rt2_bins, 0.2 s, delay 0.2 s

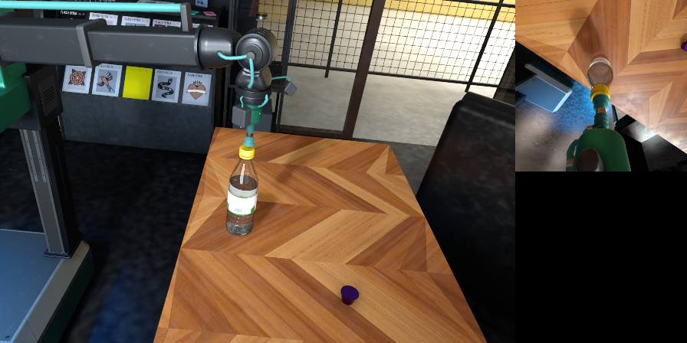R 224 846 226, 0 1 -100, 60 80 1, 40. Camera 963 855 625, -85 2 -53, -4 99 9

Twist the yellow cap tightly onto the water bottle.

0 126 118 155 170 118 127 0
